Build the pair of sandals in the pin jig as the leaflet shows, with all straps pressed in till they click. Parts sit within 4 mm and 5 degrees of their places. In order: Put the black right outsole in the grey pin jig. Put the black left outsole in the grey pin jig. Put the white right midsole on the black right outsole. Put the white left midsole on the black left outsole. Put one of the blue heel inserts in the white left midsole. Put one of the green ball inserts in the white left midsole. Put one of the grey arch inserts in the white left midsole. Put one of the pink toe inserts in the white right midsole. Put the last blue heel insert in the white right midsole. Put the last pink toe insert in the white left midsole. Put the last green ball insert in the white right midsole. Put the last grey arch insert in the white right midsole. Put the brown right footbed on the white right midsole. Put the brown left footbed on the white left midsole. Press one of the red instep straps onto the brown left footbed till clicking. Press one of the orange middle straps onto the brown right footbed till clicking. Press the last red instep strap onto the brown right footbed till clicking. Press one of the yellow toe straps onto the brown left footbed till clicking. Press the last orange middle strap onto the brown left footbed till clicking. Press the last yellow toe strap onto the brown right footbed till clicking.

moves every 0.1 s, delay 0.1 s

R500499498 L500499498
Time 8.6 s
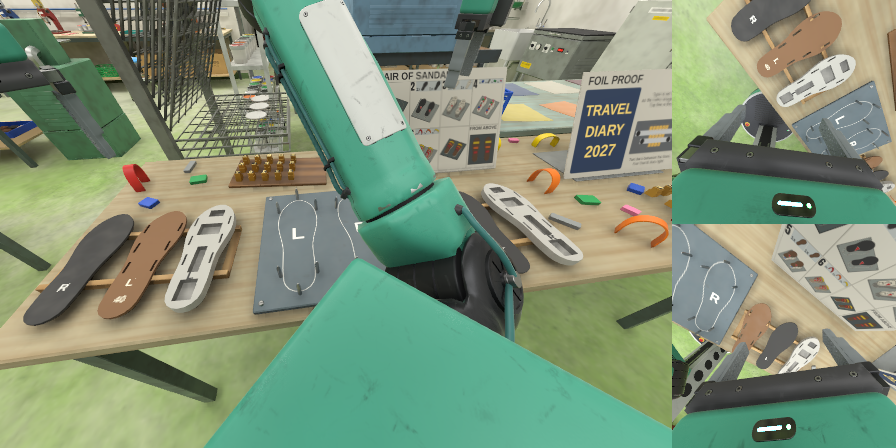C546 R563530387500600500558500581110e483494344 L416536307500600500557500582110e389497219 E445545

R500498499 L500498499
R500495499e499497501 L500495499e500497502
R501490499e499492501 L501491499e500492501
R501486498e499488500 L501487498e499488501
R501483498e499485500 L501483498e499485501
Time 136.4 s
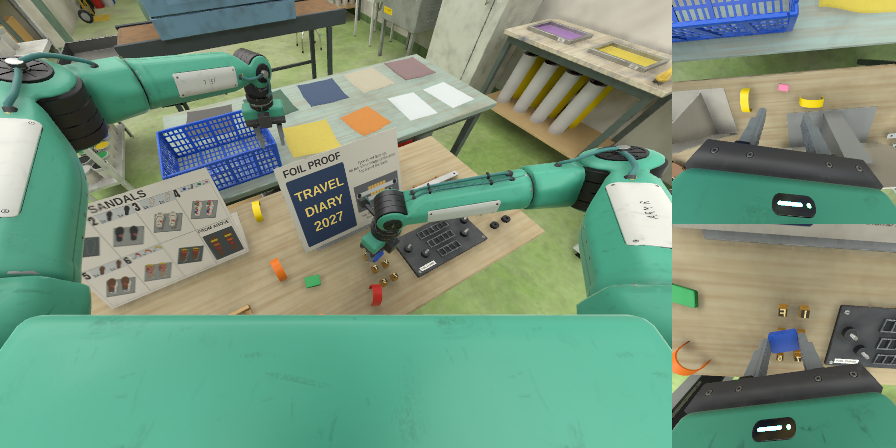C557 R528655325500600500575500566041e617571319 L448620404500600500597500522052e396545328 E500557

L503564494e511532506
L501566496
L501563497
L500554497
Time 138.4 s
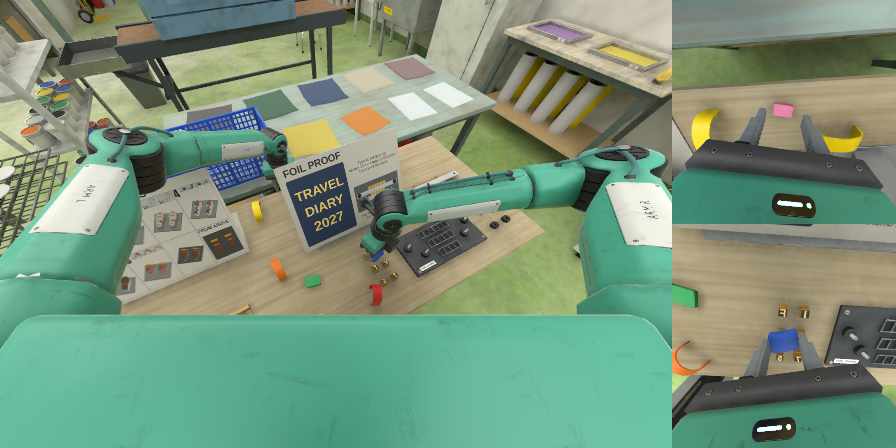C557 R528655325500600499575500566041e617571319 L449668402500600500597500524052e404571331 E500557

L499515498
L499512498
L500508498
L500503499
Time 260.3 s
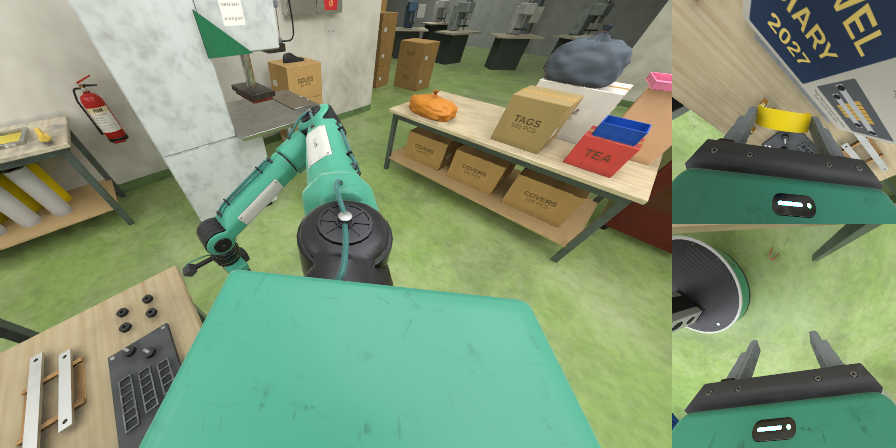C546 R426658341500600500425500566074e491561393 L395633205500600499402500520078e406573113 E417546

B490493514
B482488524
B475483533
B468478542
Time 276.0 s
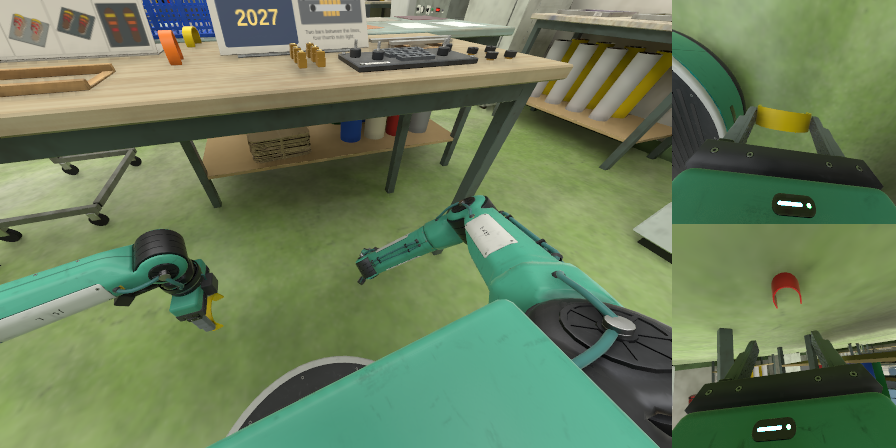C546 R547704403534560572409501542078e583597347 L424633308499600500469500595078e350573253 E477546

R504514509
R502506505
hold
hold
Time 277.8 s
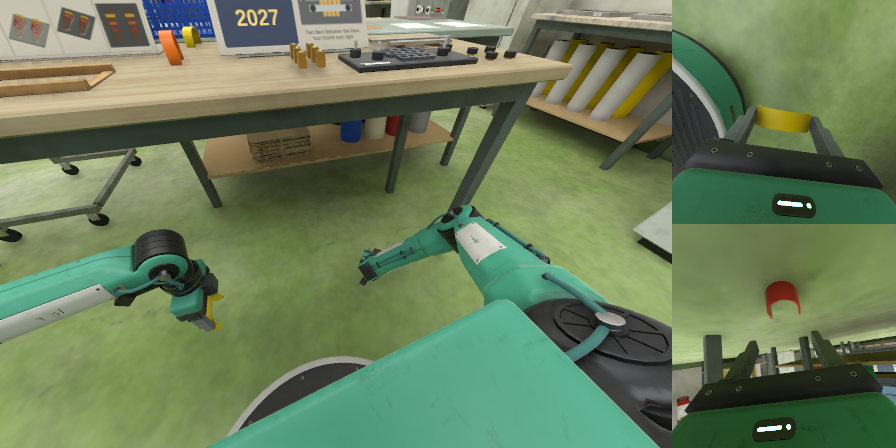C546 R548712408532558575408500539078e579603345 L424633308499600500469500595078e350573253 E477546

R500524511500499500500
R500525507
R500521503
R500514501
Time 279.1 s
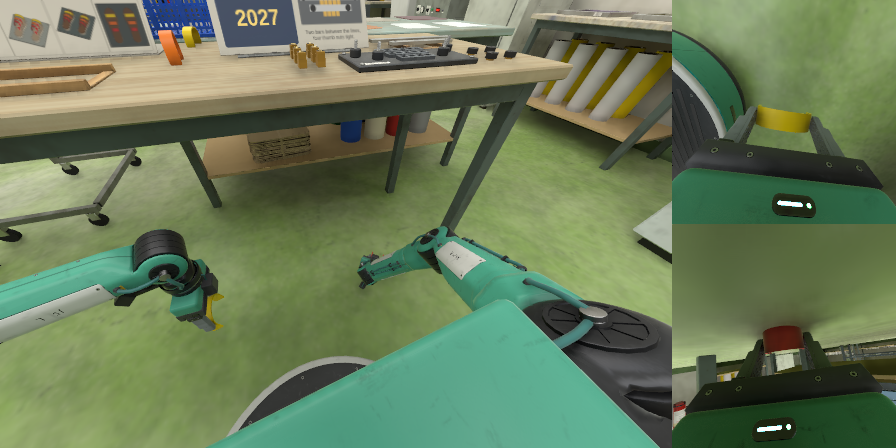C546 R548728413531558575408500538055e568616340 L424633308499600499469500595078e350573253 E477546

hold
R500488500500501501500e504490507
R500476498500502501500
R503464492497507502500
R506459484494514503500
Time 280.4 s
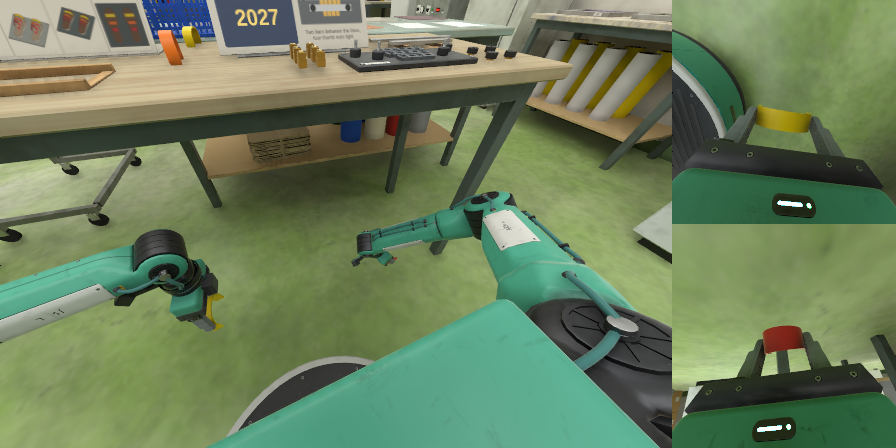C546 R554694391551580531449499586054e593591346 L424633308499600499469500595078e350573253 E477546

R505470470495527512500
R505469470497527512500e529483489
R504469471498526512500
R504468471499527513500
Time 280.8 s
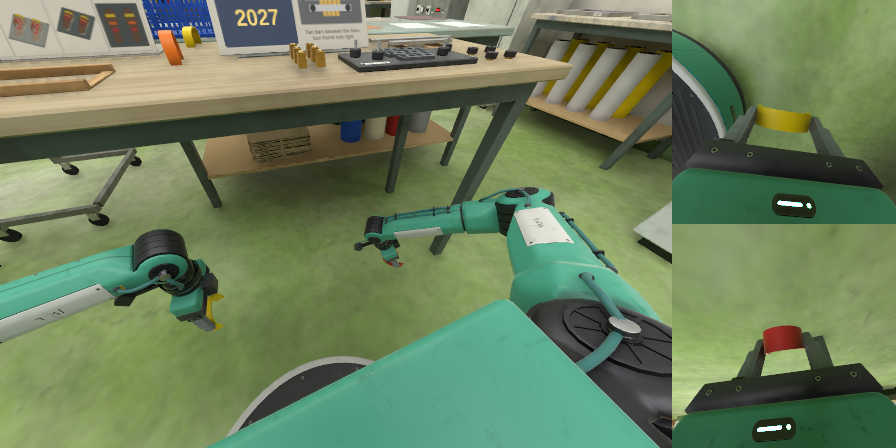C546 R556681378544590507485499599054e605584341 L424633308499600499469500595078e350573253 E477546

R504469471500527513500
R503469472501527512500
R503469473503526512500
R503468473504527512500
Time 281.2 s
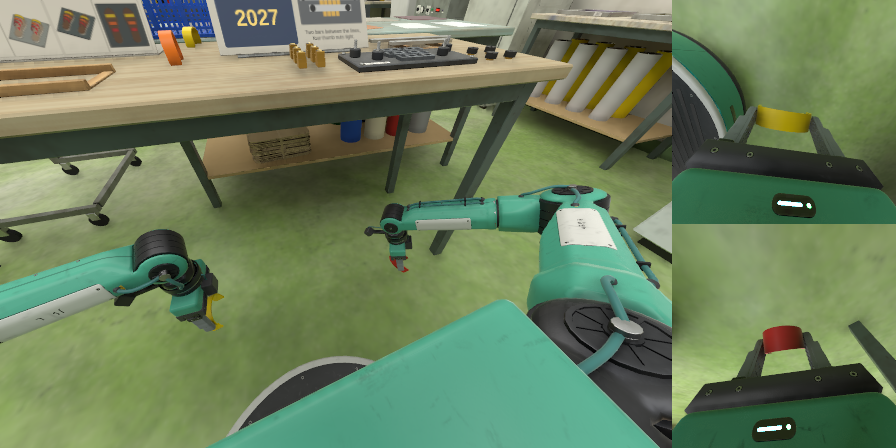C546 R558669366527596494523500597054e620577333 L424633308499600499469500595078e350573253 E477546

R503468474505526511500
R503470476505525510500
R503474480505522508500
R502478483505518507500
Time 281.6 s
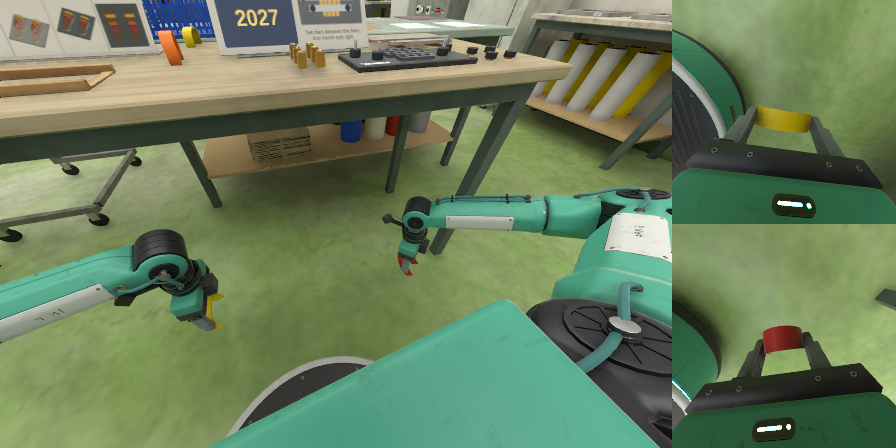C546 R559656356508600495557499582054e633570320 L424633308499600499469500595078e350573253 E477546

R501484488504512505500
R502489492503508503500
R501495496501504501500
hold
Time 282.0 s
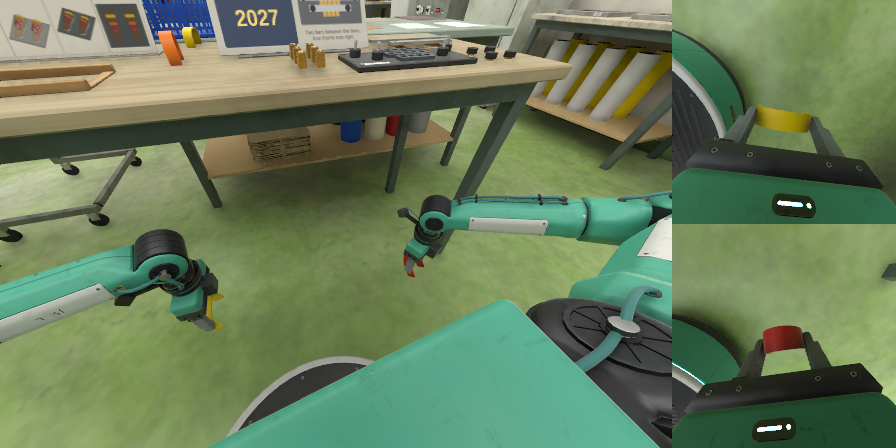C546 R560649350500600500573500569054e640565312 L424633308499600499469500595078e350573253 E477546

hold
R500499500
hold
R500497500 L500498499
R500494500e499495501 L500495499e500496500
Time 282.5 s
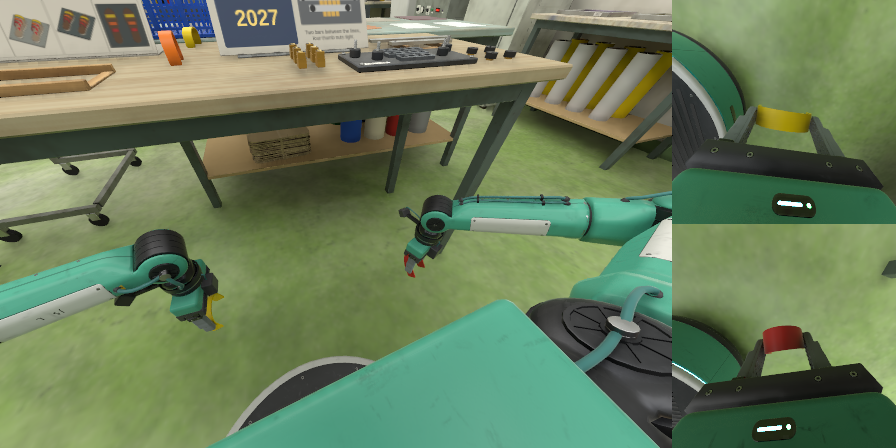C546 R560648350500600500573500568054e640565311 L424633308499600499469500595078e350573253 E477546

R500491500e499490501 L500491500e500492500
R500488500e499487501 L500488500e500488501
R500485499e499486501 L500485499e500486501
R500481499e500484500 L500481499e500484500
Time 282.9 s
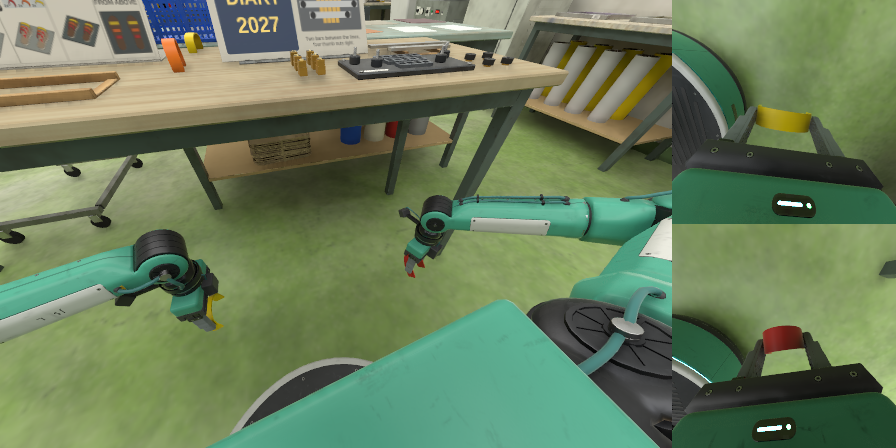C546 R560648350500600500573500568054e640565312 L424633308499600499469500595078e350573253 E477546

R500477500e500481500 L500478500e500480500
R500475500e500478501 L500476500e500478500
R500473500e500477500 L500473499e500476500
R500473499e500477500 L500473499e500476500
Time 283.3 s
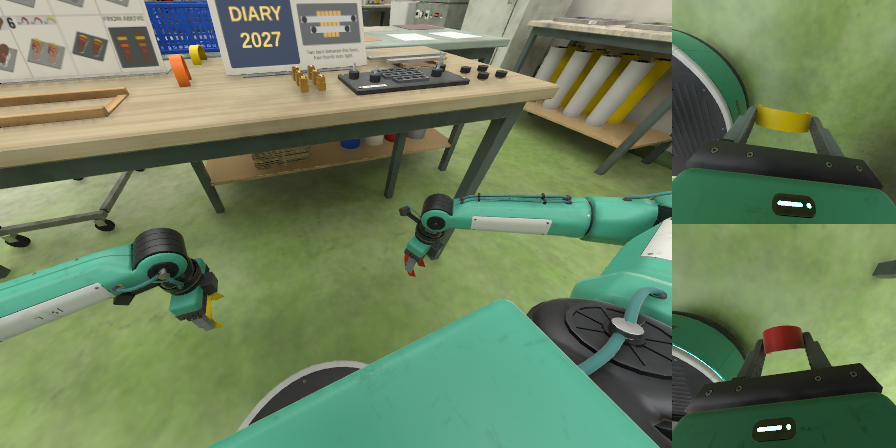C546 R560647350500600500573500568054e640566311 L424632308499600500469500595078e350574253 E477546

R500475499e500477501 L499476499e500477500
R499479500e499479501 L499480500e500480500
R499478500e499479501 L500479499e500479500
R500476499e500478501 L500476499e500477500
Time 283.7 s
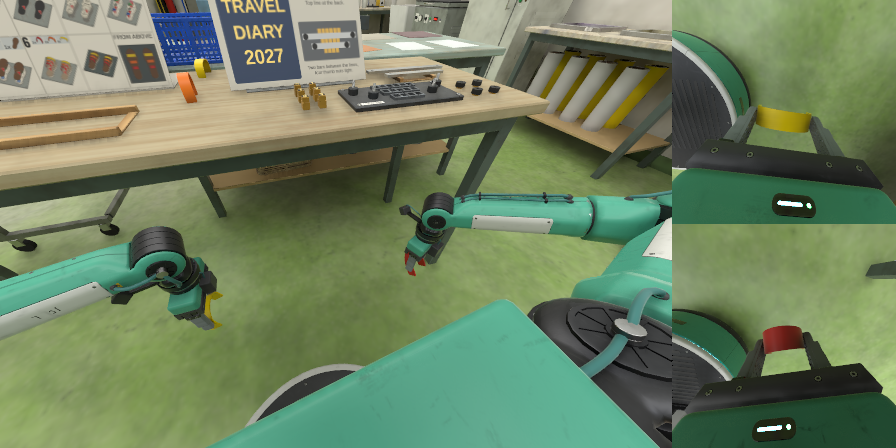C546 R560647350500600500573500568054e640565311 L424632308499600499469500595078e350573253 E477546

R500476499e500478501 L500476499e501477501
R500478499e500479501 L500478499e500479500
R500479500e499480501 L500480499e501480501
R500477500e499479501 L500478500e500479500
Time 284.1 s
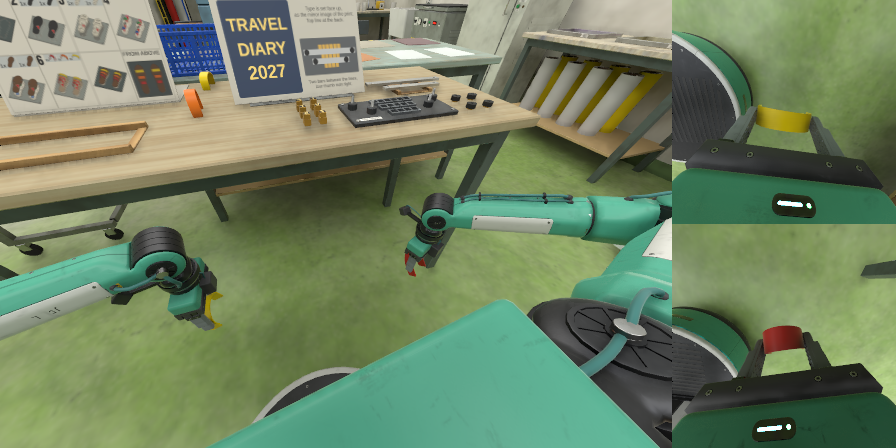C546 R560647350500600500573500568054e640565311 L424631308499600499469500595078e350573253 E477546

R500476499e499478501 L500476500e500478500
R500476499e499477501 L500476499e500477500
R500475499e499477501 L500476499e500477500
R500476500e499477501 L500477499e500477500
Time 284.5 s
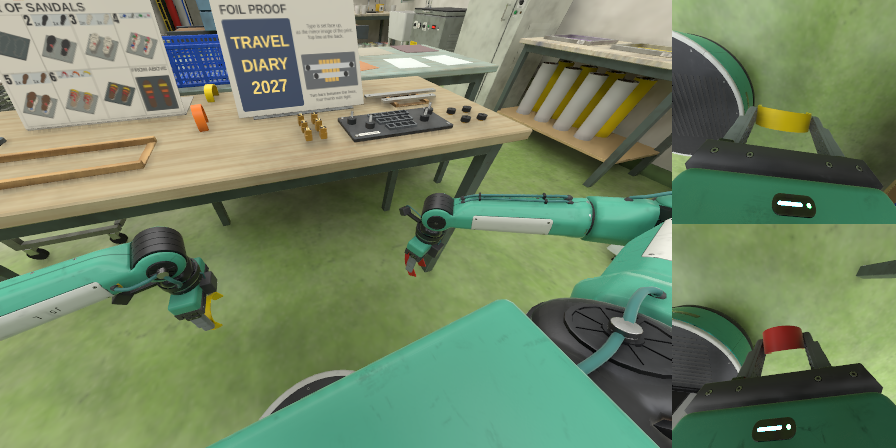C546 R560647350500600500573500568054e640566311 L424632308499600499469500595078e350573253 E477546

R500476499e499477501 L500476499e500477500
R499476499e499477501 L500476499e500477500
R499475499e499477501 L499475500e500476500
R500474500e499477501 L499475500e500476501
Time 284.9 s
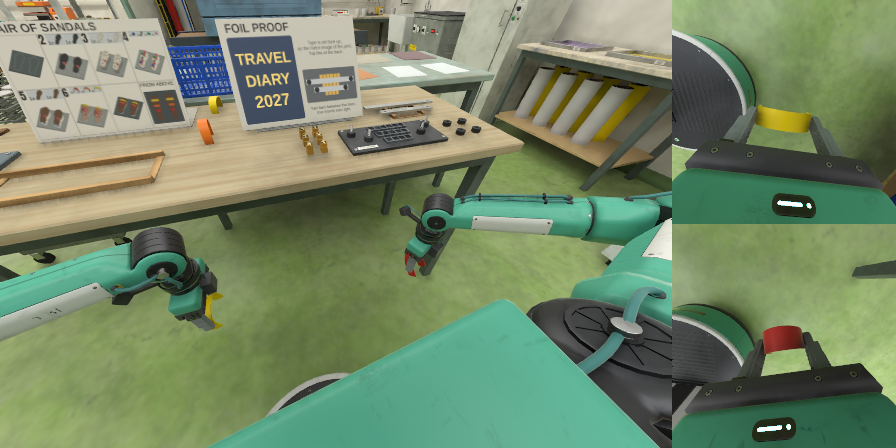C546 R560647350500600500573500568054e640566311 L424632308499600499469500595078e350574253 E477546

R500478500e499479501 L500478499e500479500
R500478499e499479501 L500479499e500480500
R500476499e499478501 L500477499e500478500
R500477499e499478501 L500477499e500478501
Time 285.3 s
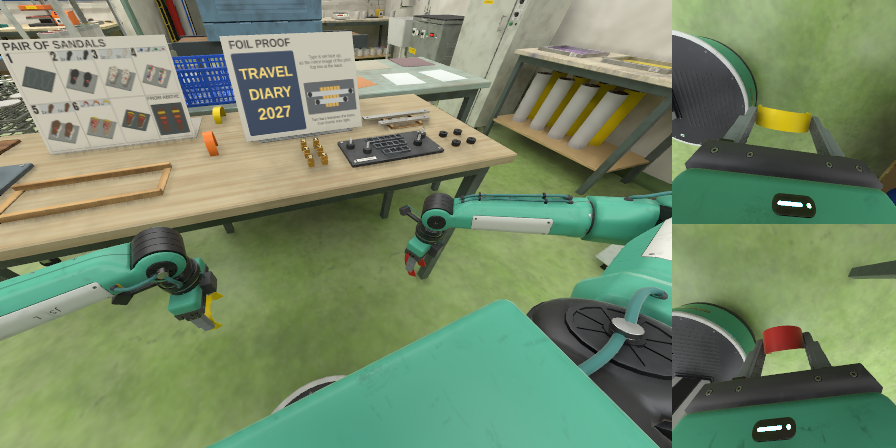C546 R560647350500600500573500568054e640565311 L424632308499600499469500595078e350573253 E477546

R500479499e499480501 L500479499e500480501
R499480500e499483501 L500481499e500482500
R500479499e499481501 L500479499e500480500
R500478499e499479501 L499478499e500479500
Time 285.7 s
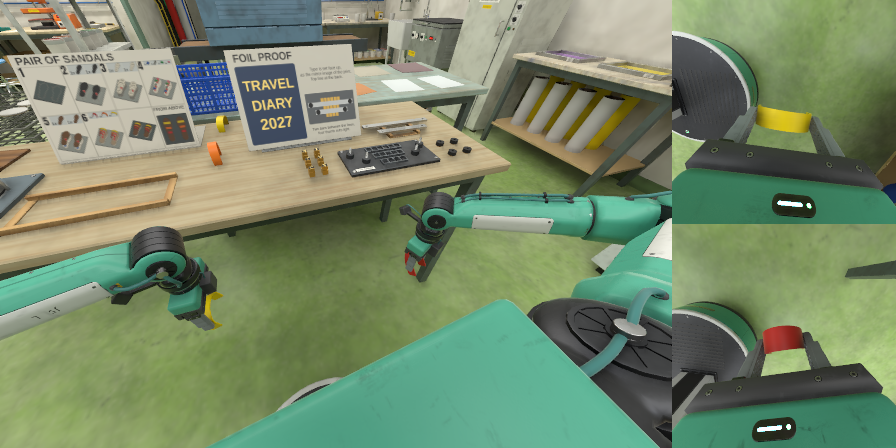C546 R560647350500600500573500568054e640565311 L424632308499600499469500595078e350573253 E477546

R500477500e499479501 L499478499e500479500
R500478499e499479501 L500479499e500479500
R500478499e499478501 L500478499e501479501
R499476499e499478501 L500476499e500478501
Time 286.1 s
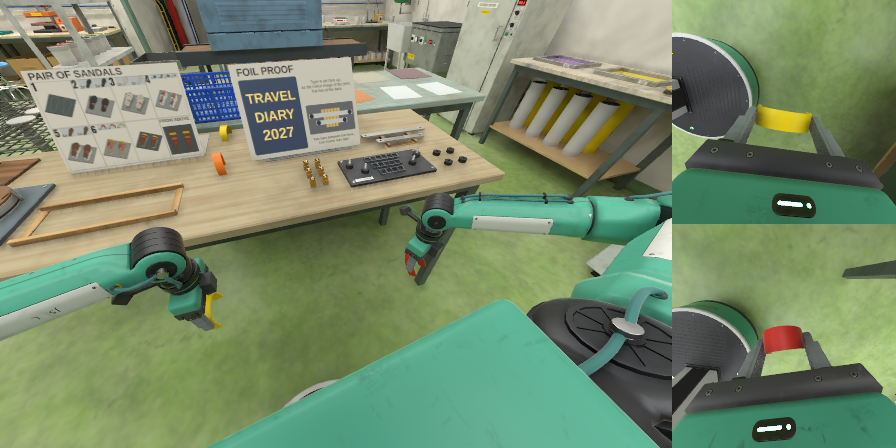C546 R560647350500600500573500568054e640565311 L424632308499600499469500595078e350573253 E477546

R499477499e499479501 L500477500e500479501
R500478499e499480501 L500479499e500480501
R500481499e499482501 L500481499e500481500
R500479499e499481501 L499479499e500480500
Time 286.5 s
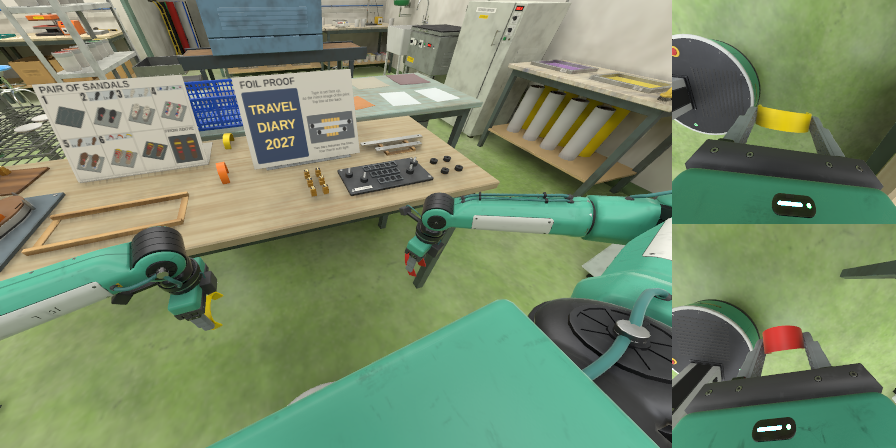C546 R560646350500600500573500568054e640565311 L424631308499600500469500595078e350573253 E477546

R500479499e499480501 L499479499e500480500
R500480500e499480502 L500481499e500481500
R500483499e498481502 L500484499e501482501
R499486499e498483502 L500486499e501485501
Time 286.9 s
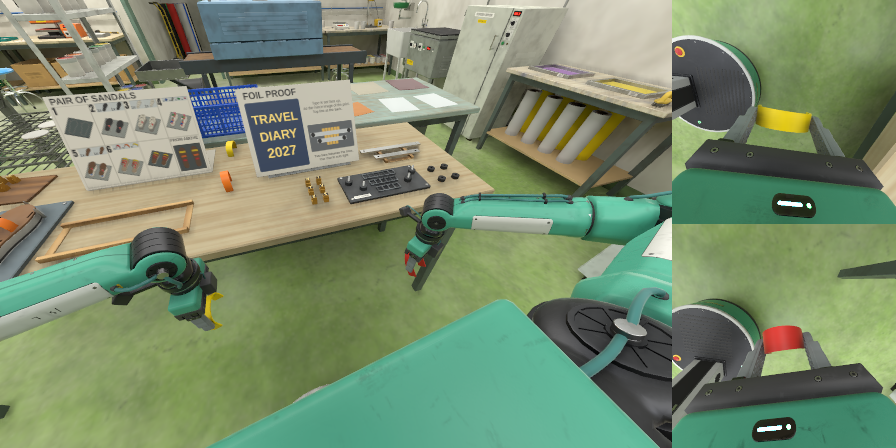C546 R560647350500600500573500568054e640565311 L424632308499600499469500595078e350573253 E477546

R499489499e499489502 L499490499e500488500
R500492499e500493501 L499493499
hold
L500497500
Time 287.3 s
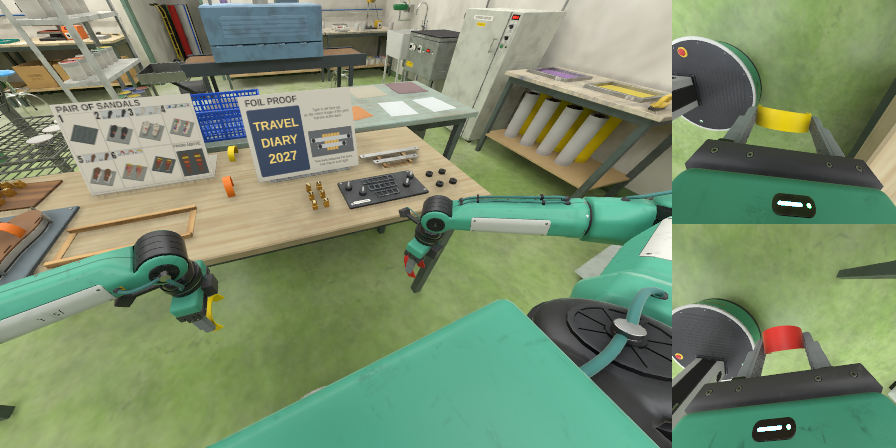C546 R560649350500600500573500568054e640564311 L424634308499600499469500595078e350573253 E477546

hold
hold
hold
R499497499 L500498499
R500494499e499496501 L500494499e500497500
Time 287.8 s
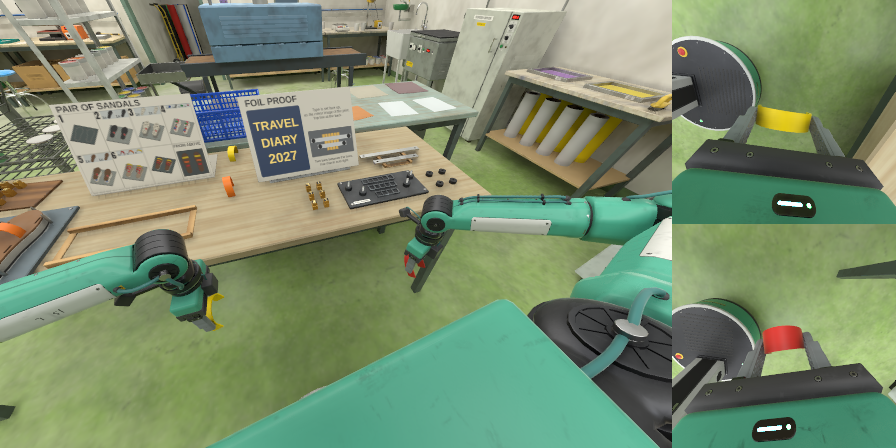C546 R560648350500600500573500568054e640564311 L424633308499600499469500595078e350572253 E477546

R500489499e499491501 L500489499e500491500
R500483499e499484501 L500483498e500484500
R500479499e499480501 L500479498e500480500
R500474499e499477501 L499474499e500476500
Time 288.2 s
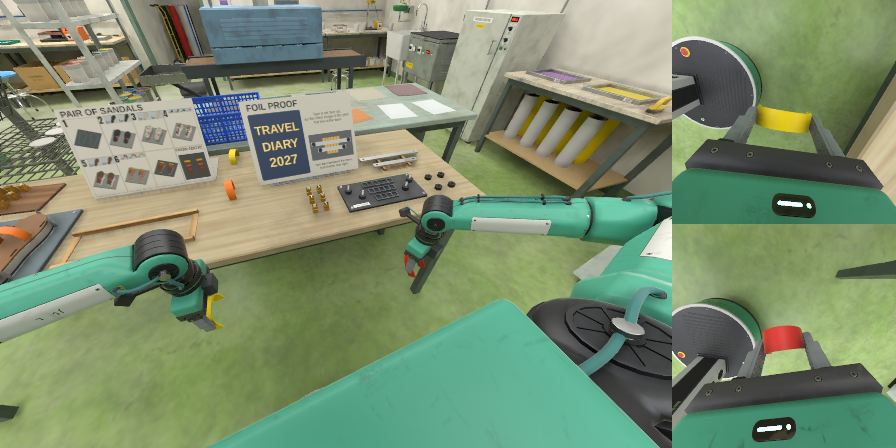C546 R560648350500600500573500568054e640566311 L424633308499600499469500595078e350574253 E477546

R500470499e500476500 L499471499e500474501
R499472499e500478500 L500473499e500477501
R499476499e499479501 L500477499e500479501
R500478499e499480501 L500479499e500480501
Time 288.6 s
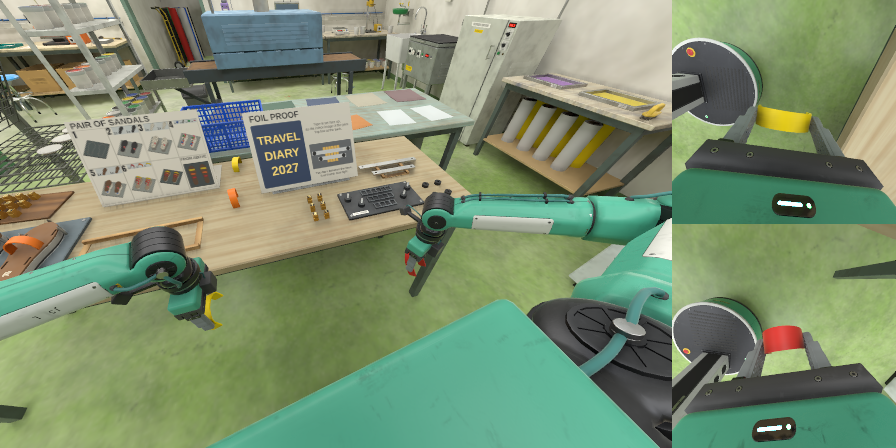C546 R560647350500600500573500568054e640565311 L424631308499600500469500595078e350573253 E477546

R500481499e499482501 L499481499e500481500
R500480498e499481501 L500480498e500480500
R499478498e499479502 L500478498e500479500
R499478499e499479502 L500478499e500480501
